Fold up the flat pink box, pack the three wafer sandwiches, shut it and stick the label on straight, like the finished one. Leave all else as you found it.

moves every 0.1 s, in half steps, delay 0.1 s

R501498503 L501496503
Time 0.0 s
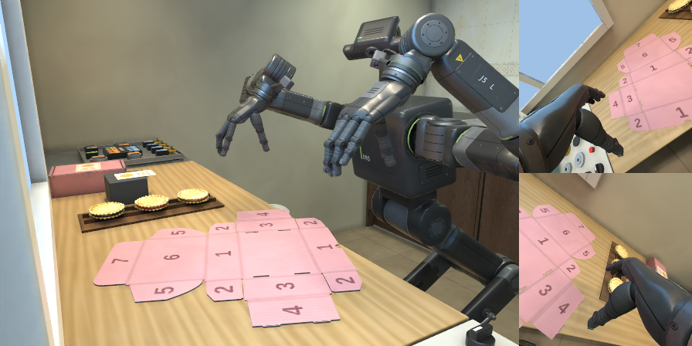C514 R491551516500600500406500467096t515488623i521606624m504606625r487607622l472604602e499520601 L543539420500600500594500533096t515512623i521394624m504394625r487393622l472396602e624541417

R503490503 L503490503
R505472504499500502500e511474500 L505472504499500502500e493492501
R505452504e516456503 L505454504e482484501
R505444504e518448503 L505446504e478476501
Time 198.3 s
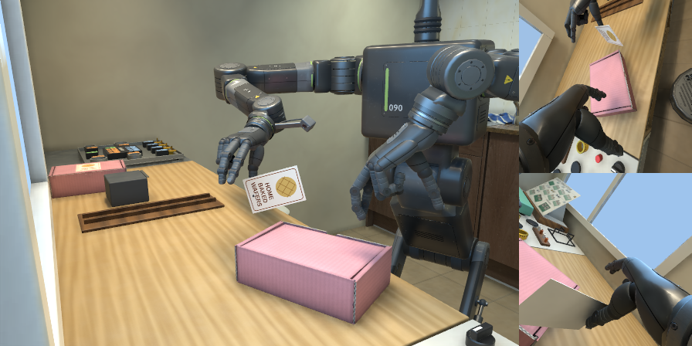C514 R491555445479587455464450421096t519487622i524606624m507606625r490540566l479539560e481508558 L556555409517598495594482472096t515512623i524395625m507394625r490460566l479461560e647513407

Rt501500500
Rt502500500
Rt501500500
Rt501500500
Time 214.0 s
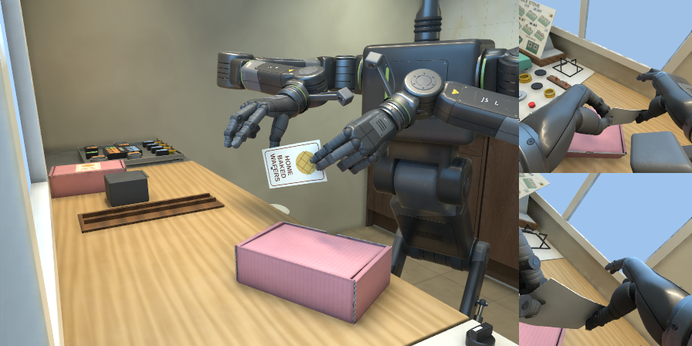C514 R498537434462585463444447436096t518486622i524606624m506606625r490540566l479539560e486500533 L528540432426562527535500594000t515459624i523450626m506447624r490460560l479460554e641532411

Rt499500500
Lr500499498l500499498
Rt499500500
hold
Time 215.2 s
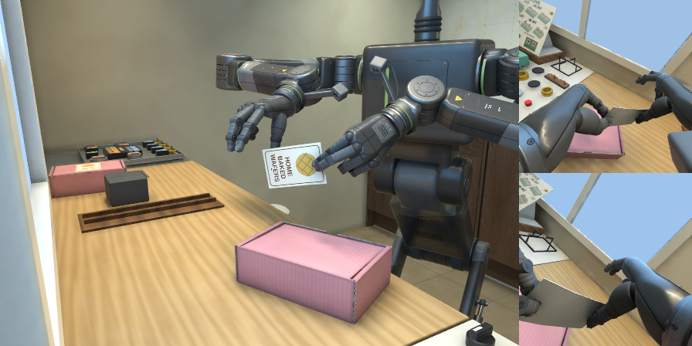C514 R498538434473587458443451434096t517490624i524600625m506601625r490540566l479539560e484502539 L528542432423557529535500594000t514459624i518450625m508449624r490457556l478458551e644536412

R500506504494486478500t498508502r500500497 L504510500504500511500i501515493m497509495
R500506504495484476500t499507501i500496500m500497500l500500498 L504512500505500513500
R500506504496484474500t499506501i500496500m500496500r500501498l500500498e493504536 L504510500504500515500
R500506504495482472500t499506501i500496501m500496501r500501498l500501498 L504512500504500515500i497514494
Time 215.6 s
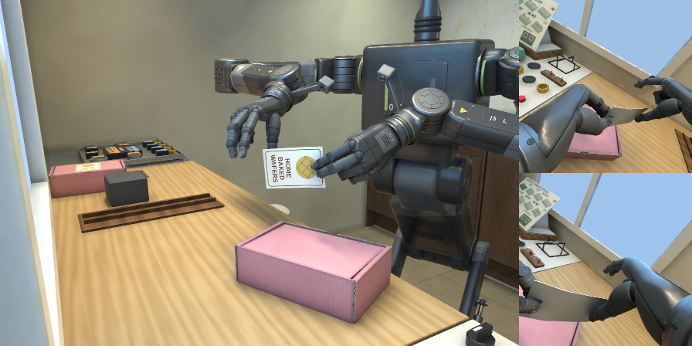C514 R499540435492588453443458430082t516500626i524595626m506598625r490540563l479539557e482504546 L528544432418549531535500594000t515459624i523450625m505449624r490457556l478458551e647540414

R500506504495482472500t499506500i500496500m500496500r500501498l500501498 L504514502504500515500
R500506504495482472500t499503500 L502512501506500516500
R503506503496482470500t499499500i500500499m500500499 L502514501506500516500i501517492e519526517
R503506503496480468500t500500499i500500499m500499500 L502514501506500516500e518526519
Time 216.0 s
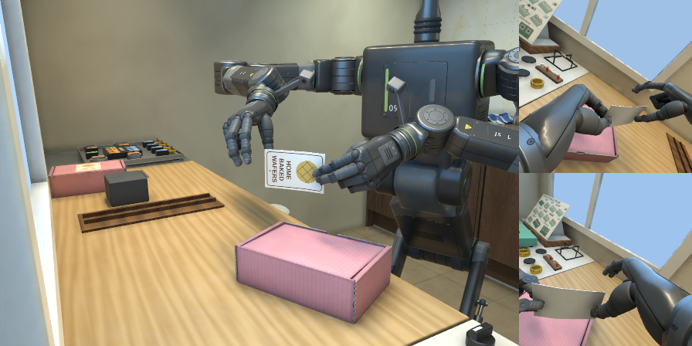C514 R500542435516586451444467424074t515504626i524591626m506595625r490541561l478540555e482505553 L528547432414539532535500594000t514459624i519449626m505449624r490457556l478458551e651546417

R503506503496480468500i500499500l501500501 L502516501506500518500e517530520
R500508504496482468500t500501499i500499500r500500501 L502516501506500518500t503473487i496513494
R503508503496482468500t500502499i500498500m500498500 L501514503506500518500i495511495
R503506503498484469500i500497500m500497500 L501512503506500516500
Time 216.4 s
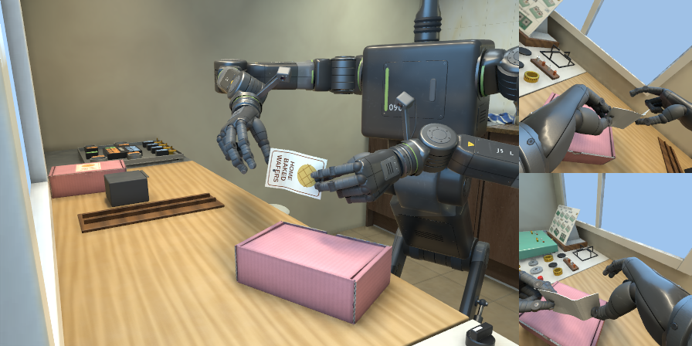C514 R501543436541578453449477417072t515505625i524590626m506594625r490541562l479540556e481504556 L528549432410528534535500594000t514459624i523450625m505448625r490457556l478458551e654553421

R501506503498484469500t500503500i500497500m500497500 L499514502506498516500i496513494
R503506503498484469500t500504500i500496500m500496500l500499500e500540500 L499512502506498516500
R503506503498486469500t500504500i500496500m500496500 L499514502506500516500
R506506507500486470500t500504500m500496500 L499512502504500515500t505474488i499516493
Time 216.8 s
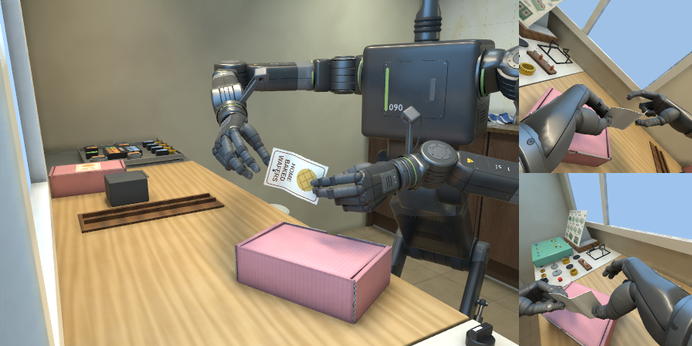C514 R502544436561567457453487413063t515510625i523585626m506589625r490541562l479540556e481509556 L527552432407516534535500594000t513458624i519449625m505448625r490457556l478458551e656560427

R507504505499486471500t500504500i500496500m500496500 L499512502505500513500
R507502505500486474500t500504500i500496500m500496500 L499512502505500513500
R507502505499488476500t501504499i500496499m500496499 L499510502503500512500i496512495
R507502505501490478500t501504499i500496500m500496500 L499508502502500510500
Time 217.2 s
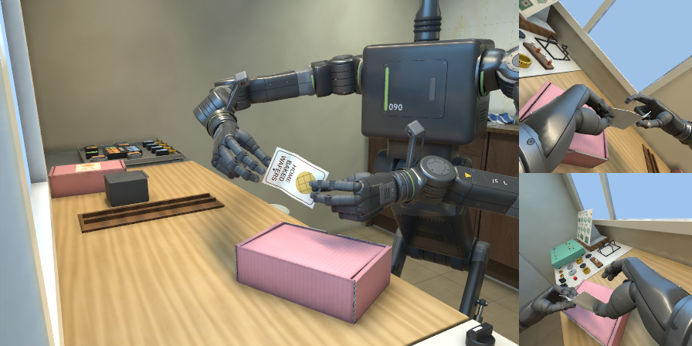C514 R503545438575555463460495409053t515514625i523581625m506584625r490541562l479539556e482519555 L527554432406507535535500594000t514459624i526452625m505448625r490457556l478458551e656566434

R507502505502492481500t501506499i500495500m500495500 L500506504503500508500
R506500507502494486500t500507499i500494500m500494500 L501504503503500508500
R506500507500494489500t500508499i500493499m500494499r500500499l500501499 L502504501
R508500508499496493500t501508499i500493499m500493499r500500498 L500500500500500504500
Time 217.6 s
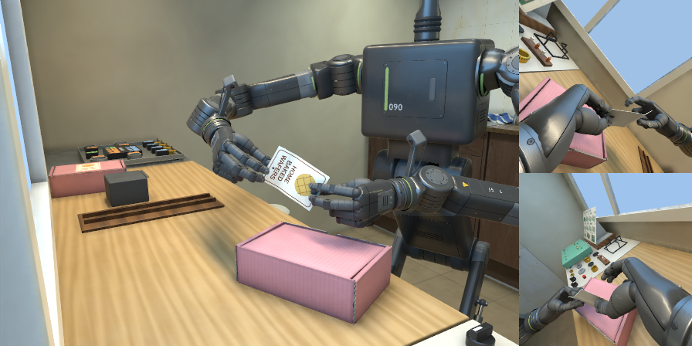C514 R504545439583546468464500407039t515522624i523574625m506577625r490541562l479540556e483523554 L526556433406502535535500594000t514459624i526452625m505447625r490457556l478458551e656570438

R506498507500498496500t501508499i500494499m500494499l500501499 L502500501501500503500
R506498507502498496500t501508499i500494500m500494500l500500499 L502500501
R505498509t501508498i499494499m500494499 Le498510510
R507498509t501508498i499494499m500494499r499500499 Lt505473487i493512494m500512493
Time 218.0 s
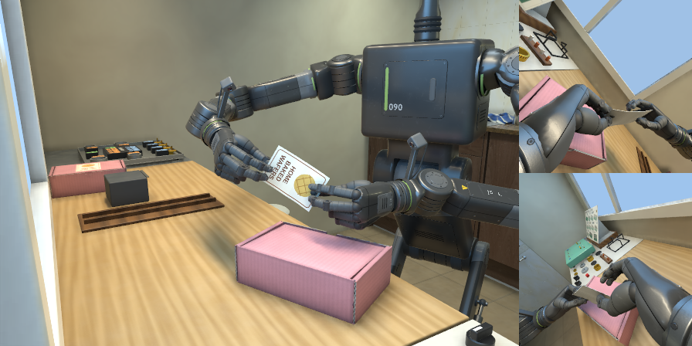C514 R504545440584544469465501406021t516532622i523566624m506570624r490541560l478540555e483524555 L526556433406500535535500594000t514459624i526452625m505447625r490457556l478458551e656571440

R505498509t501508498i499494499m500494499l501500499
Rt501508498i500495499m500495499r500501499
R501496503t501508498i500495499m500495499r500501499
Rt501508498i500495499m500495499r500501499l500501499
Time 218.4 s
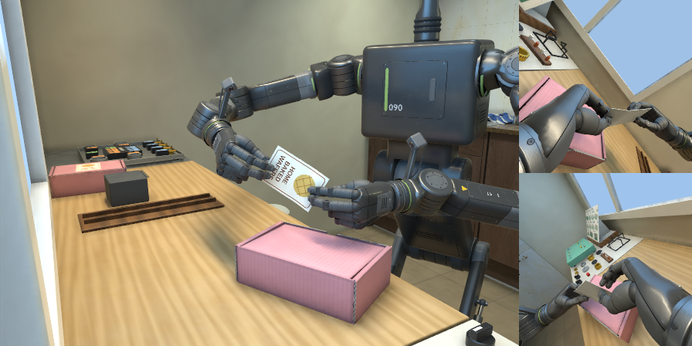C514 R505546441584544469465501406007t516539620i523559623m506563622r490542559l479540554e483524556 L526556433406500535535500594000t513459624i521450625m505447625r490457556l478458551e656572440

Rt501508497i500495499m500495499 Li498515493
Rt501509497i500495499m500495499r500500499
Rt501509497i499495499m500495499r500500499l500500499
Rt501510497i499494499m500495499
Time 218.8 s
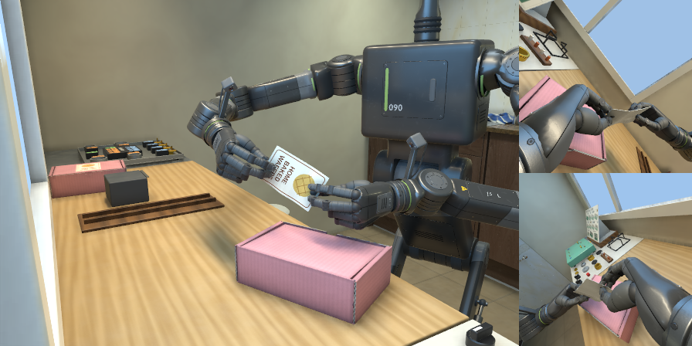C514 R505545441584544469465501406000t516544620i523556623m506557622r490542558l478541553e483524556 L526556433406501535535500594000t514459624i527452625m505447625r490457556l478458551e656572440

Rt501511496i499492498m499495499r500501499
Rt501513495i499490497m499494499r500501499l500500499
Rt500507498i499492498m500497500r500501498l500501499 L503498499t503486495i495506497m500506497
Rt500508498 L502498496499504502500t501500500i500499500m500501500
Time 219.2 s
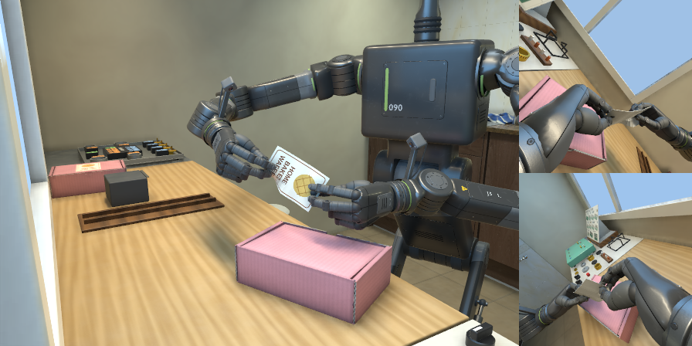C514 R505545441584544469465501406000t517545621i523555624m505554622r490543557l478541552e483524556 L526556433406501535535500594000t514459624i526452625m505447625r490457556l478458551e656572440

Rt500509496i498491497m500497499 L501496494497506503500t500501500m500499500
Rt500510496 L499496493497508503500t500502500i501499501m500498500
Ri498491497m500496499 L498496495497506501500t500502500i501498501m500498500
Rt501510496 L499498493497506501500t501502500i500497500m500497500
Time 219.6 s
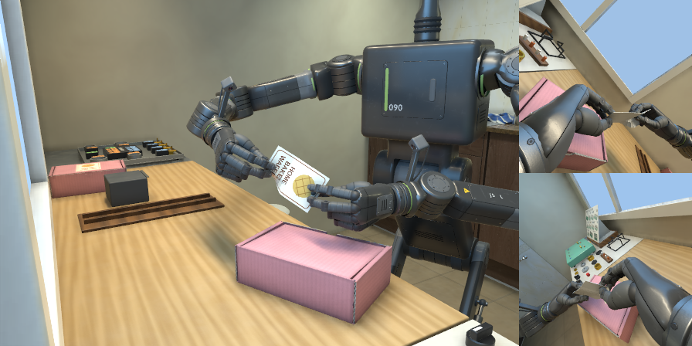C514 R505545441584544469465501406000t516545621i523554624m506555623r490543556l478542551e483524556 L525556431408500539539502592000t514462624i527449626m505445625r490457556l478458551e656571438

Ri499491497 L499498493496508500500t501509500i500489499m500492500r500500503l500501503
Rt501511495m500496498 L499498493495512502500t501515500i500484501m500489500r500501504
L496496494492518503500t501508500i499493500m501497500
L494496493487528505500t501509499i498494500m501495500r500502506l501502503
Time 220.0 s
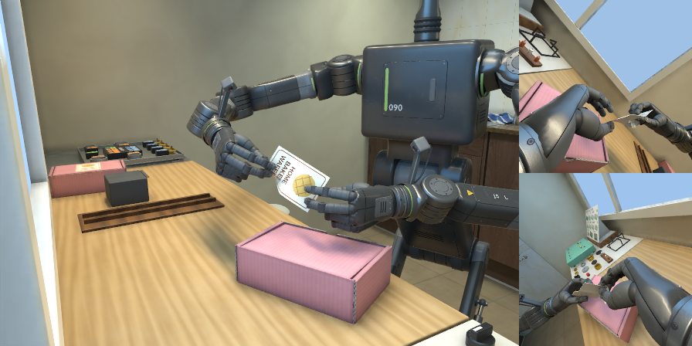C514 R505545441584544469465501406000t516544621i523553625m506554623r490543556l478542551e483524556 L525556430411501546546506589022t515473624i527437626m506436625r490458559l478459554e655567434

L494494493482536507500t501509499i497494499m501495500l501501503
L494494493482542507500t501510499r500501505
L501498494484538506500t500507500i499495500m500496500l500500502
L510502491488526503500t499505500i500497500m500497500
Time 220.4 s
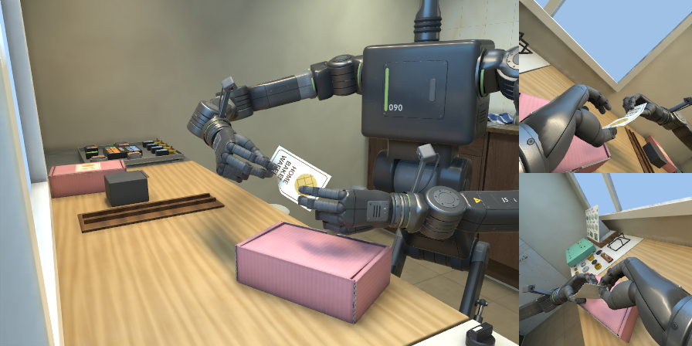C514 R505545441584544469465501406000t516545621i524553625m506554623r490543556l478542551e483524556 L524555430426503567566518573036t516482623i524431625m507431625r490460565l478460557e652558425

L518506493492516503500t499502501i500495500m500495500r500500501l500500502
L521506492495510502500t499497501
L524510489497506501500
Ri498491496 L527512488l501500501e517504505
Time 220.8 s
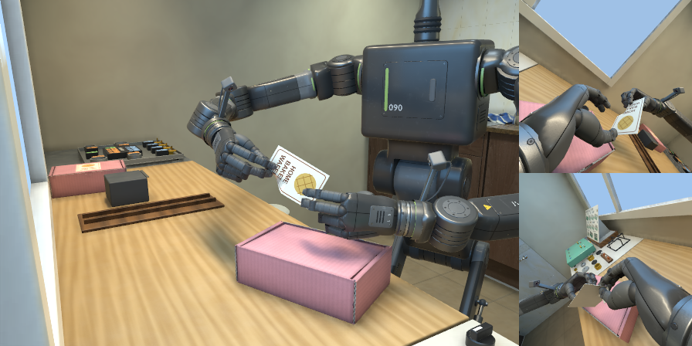C514 R505545441584544469465501406000t516545621i524553625m506554623r490543556l478542551e483524556 L528557428432505573572522566041t515482624i524426625m507426625r490460566l478460559e653556423

L529512488e520508509
L530512487
L524510489
hold
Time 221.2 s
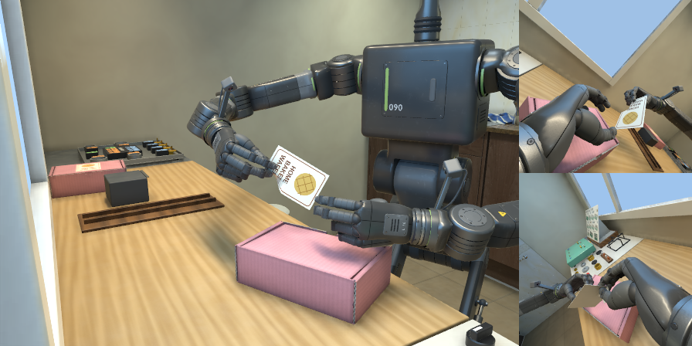C514 R505545441584544469465501406000t516545621i524552624m506554623r490543556l478542551e483524556 L533560425432505573572522566040t515481624i524426625m507426625r490460566l479460559e658557425

hold
hold
R498496504502502490500 L505486513504486502500t500497500i500502500m500503500
R498492506505504478500 L509476525505472504500i500501500m500501499
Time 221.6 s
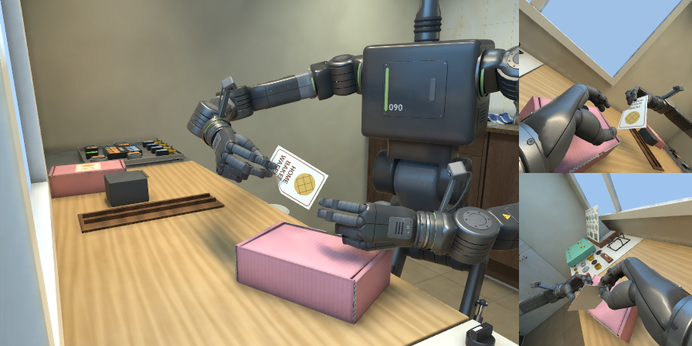C514 R505545441585542469465502406000t516545621i524552624m506554623r490543556l478542551e483524556 L533560425430505571570522568039t515480624i524426625m507427625r490460566l479460559e659558426

R496490509507506473500 L514470534508464506500t501488498i499505500m500506499r500500498l500500499
R496488509507506473500 L512468533508464506500t500497500i500503500m500502500r501500500l500501500
R496490509509506473500 L510468533509464504500t500491498i500504499m500504499r500500499
R497492507510506472500 L511468531509464504500t499503501i500500501m500499501r500500501l500500501
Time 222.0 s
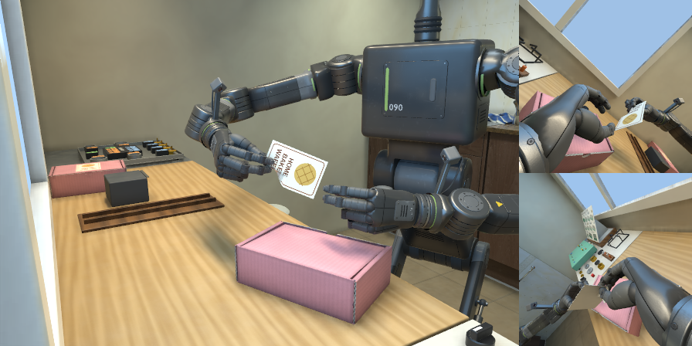C514 R504543443590528467463514408000t516545621i524552624m506554623r490543556l478542551e484525558 L535554431415499552551519584027t515473624i524431625m507431625r490460565l479461559e664568437

R495490507509506473500e503514508 L511468531508464506500i500499501
R497490507507506473500e505522509 L510468533508462506500t500505501
R497490507507506473500t502511496i497490496e507524509 L510468533508462506500
R499490508507506473500e506522507 L510468533508464506500e463550612
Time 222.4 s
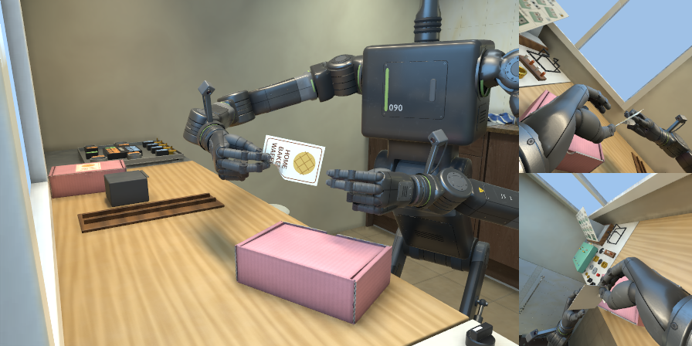C514 R503541444593512465463526411000t516545621i524552624m506554623r490543556l478542551e484529559 L536547436404494528527515595031t515476624i524430626m507430625r490460566l478461560e661581457

R498492504505504483500e505514504 L509470530508466506500e458540613
L508472527508468506500
L506480516506478502500
L503488508502488501500
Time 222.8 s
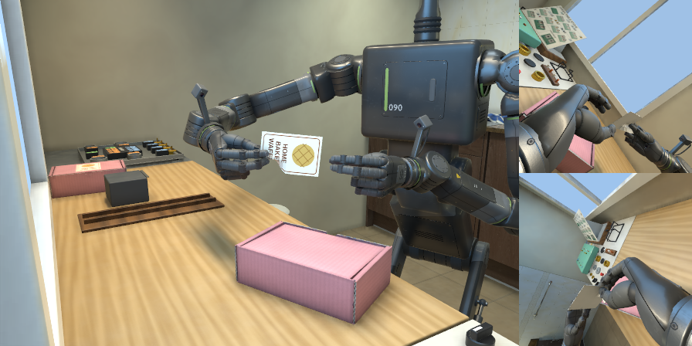C514 R502540444593506463463531412000t516545622i523553625m506554623r490543556l478542551e485531560 L537542441401490507506511599031t515476624i524430626m507430625r490460566l478461560e653587477

hold
hold
hold
hold
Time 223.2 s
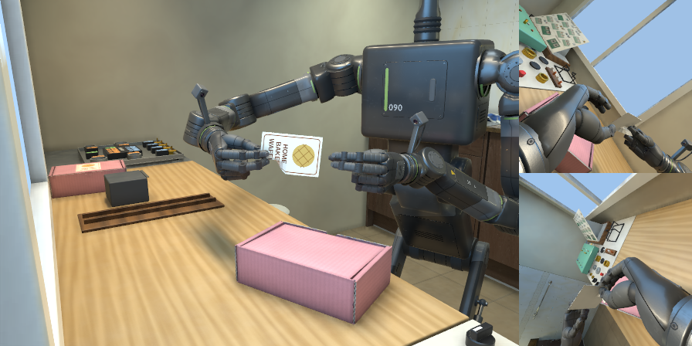C514 R503540444593506463463531412000t516545622i523553625m506554623r490543556l478542551e485531560 L537542441401490506505511599031t515476624i524430626m507430625r490460566l478461560e653587478

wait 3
R505500498
L505500498
Rt502512495i498489495m500495499
hold
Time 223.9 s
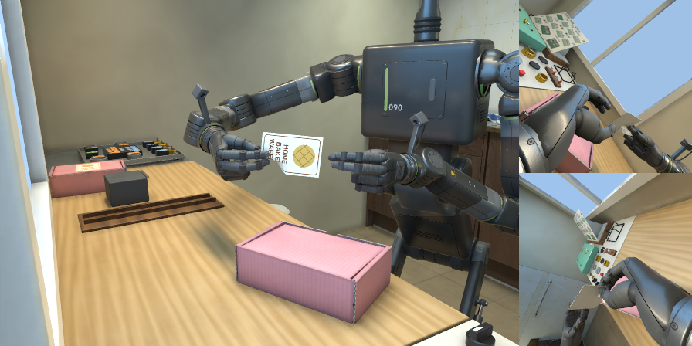C514 R503540444593506463463531412000t516545622i523553625m506554623r490543556l478542551e485531560 L537542441401490506505511599031t515476624i524430626m507430625r490460566l478461560e653587478

hold
Ri497488495
L491496501t500497500i500502500m500501500
Rt502511496i497489495m499497498 L475494502t501491499i500506499m500505499r500500499l501500499
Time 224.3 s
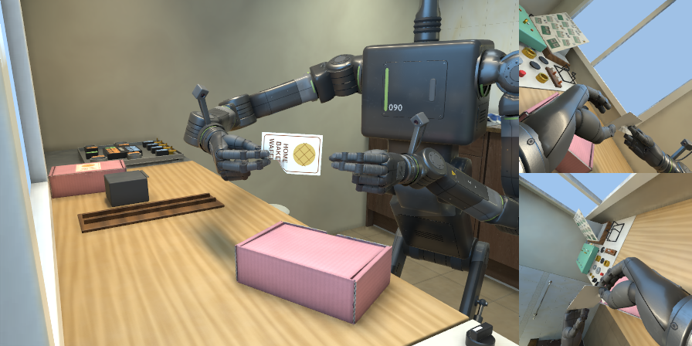C514 R503540444593506463463531412000t517544622i524552625m507553624r490543556l478542551e485531560 L537542441401490506505511599031t515476624i524430626m507430625r490460566l478461560e652588478

Rt502510496 L461492505498498499500t500497499i500503499m500502499r500499500l501500500
Ri496490496m500498499 L455492505t500491498i500505499m500505499r500500498l500500499
L464492504t499503500i500499500m500500501r500500501l500500501
Rt502509497m500499500 Lt500503501m500500501
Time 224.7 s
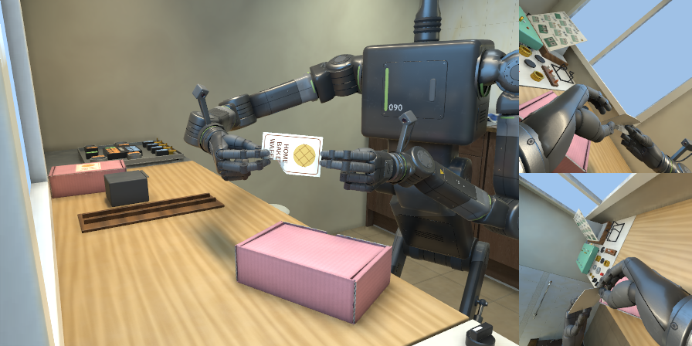C514 R503540444593506463463531412000t516544622i524552625m506553623r490543556l478542551e485531560 L529541441401491505504512599019t515468623i524435625m507434625r490460565l479461559e643587479

Ri498490496 Lr500500501
Lt500502501
Lt500496500i500504500m500505500
Lt500495500
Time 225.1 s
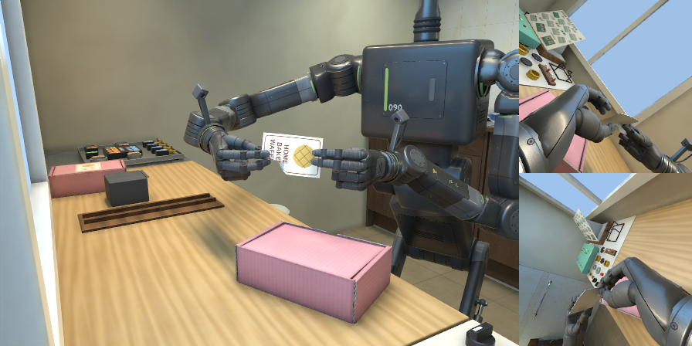C514 R503540444593506463463531412000t516544622i524552625m506553624r490543556l478542551e485531560 L528541441401491505504512599024t515473624i524433625m507434626r490460566l479461560e643587479

Lt500495500i500504500m500506500
Lt500496500i500504500m500506500
Lt500496500i500504500m500506500
Lt500496500i500504500m500506500
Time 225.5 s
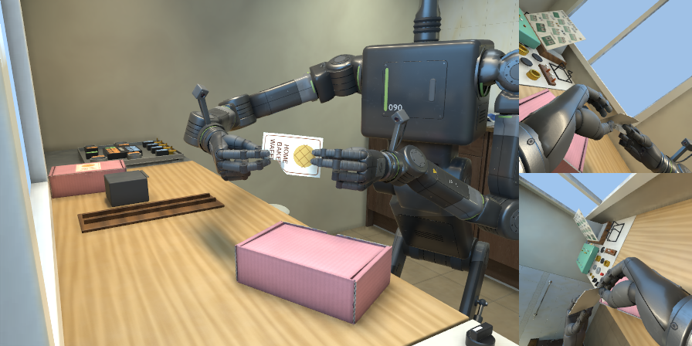C514 R503540444593506463463531412000t516544622i524552625m506553624r490543556l478542551e485531560 L528541441401491505504512599012t515467624i524439625m507442626r490460566l479461560e643587479

Lt500496500i500504500m500506499
Lt500496500i500504500m500505499
Lt500496500i500504500
Lt500495500i500505500m499500500
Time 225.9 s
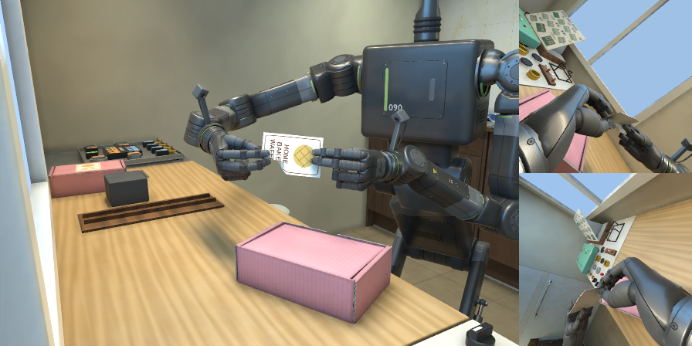C514 R503540444593506463463531412000t516544622i524552625m506553624r490543556l478542551e485531560 L528541441401491505504512599003t515463625i524444625m507447625r490460566l479461560e643587479

Lt500494500i500505500
Lt500496498i500501499m499503498l500500499
Lt501489496i499503498m500509496r500500498l500500498
Lt502482492i498506497m499513494r500500497l501500497
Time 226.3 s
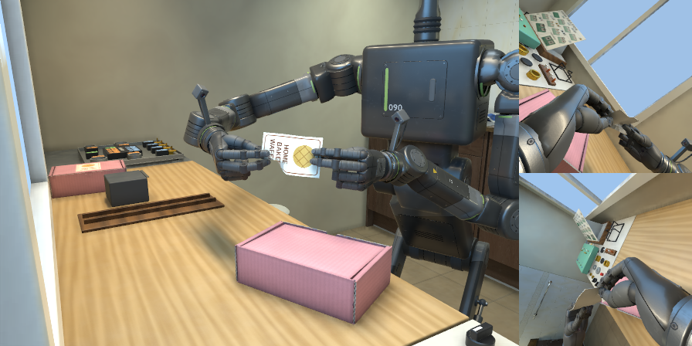C514 R503540444593506463463531412000t517544623i524552625m506553624r490543556l478542551e485531560 L528541441401491505504512599000t515461625i524448625m506446626r490460566l479461560e643587479

Lt502480492i498508497m499513494r500500497
Rt503510496i497489495 Lr500500497l501500497
Lt502480492r500500497
Lr500500497l500500498
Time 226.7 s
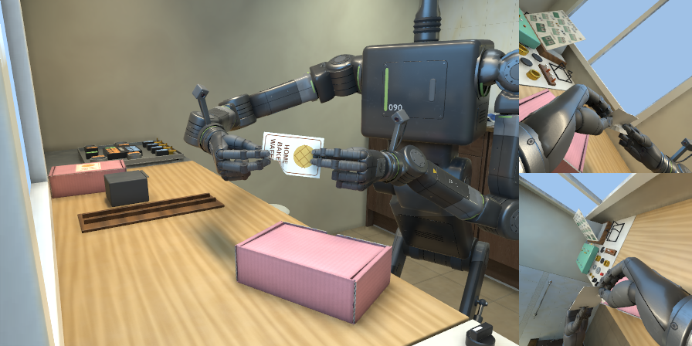C514 R503540444593506463463531412000t517544623i525552625m506552623r490543556l478542551e485531560 L528541441401491505504512599000t515459624i523449624m506448625r490460562l479461556e643587479

Rt502512496i496488495 Lr500500497l500500498
Ll500500498
Rt502512495i495487494m500499500 Lr500499497l500499498
Rt502513495i495486494m500498500
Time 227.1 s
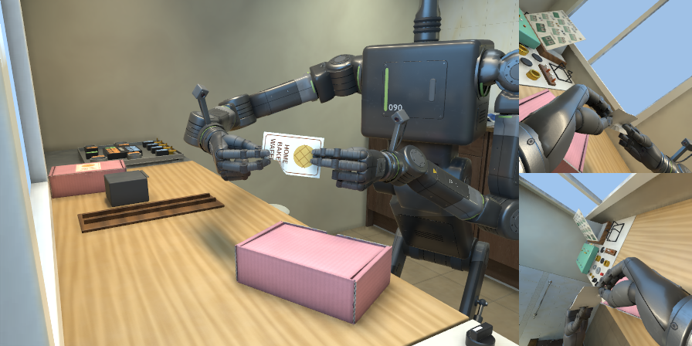C514 R503540444593506463463531412000t517545623i525552625m506552624r490543556l478542551e485531560 L528541441401491505504512599000t515459624i523449624m506448625r490460559l479461554e643587479

Rt503513494m500497499
Rt503514494 Lr499499499l500499498
R501498498t501507497i498493497m500499499
R500500496497498501500t499500500i499500500m500501500
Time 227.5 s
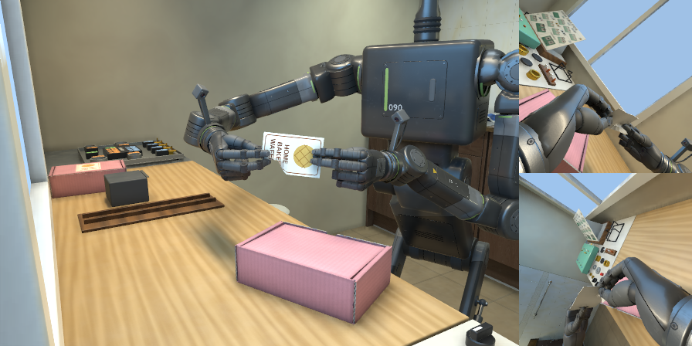C514 R503540444593506463463531412000t517545623i525552626m506552624r490543556l478542551e485531559 L528541441401491505504512599000t515459624i523449624m506448625r490459557l478459552e643587479

R499500491t500499500i499501500m500502500 Lr500499499
R499500491497498501500t500498500i500502500m500502500
R499498493497498501500t500498500i500502500m500503501
R499500493497498501500t500497500i500503500m500504501
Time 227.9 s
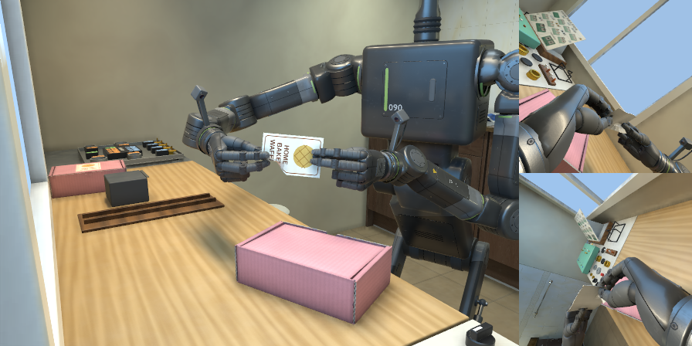C514 R502540443593506465464530411000t517542623i524554626m506553624r490543556l478542551e485532557 L528541441401491505504512599000t515459624i523449625m506449625r490458556l478459551e643587479

R499500493497498501500t499490501i500509500m500510501r500498503l501498502
R499500491497496501500t499484500i500511499m500512500r500497504l500499503 Lt501484493i498506497m499509495r500499499l500499500
R495498491495494502500t498490500i500504499m500504500r500497504l501498505 Lt501487495i499504498m499508496
R492496492489492504500t499488500i500505500m500505501r500499505l500499503
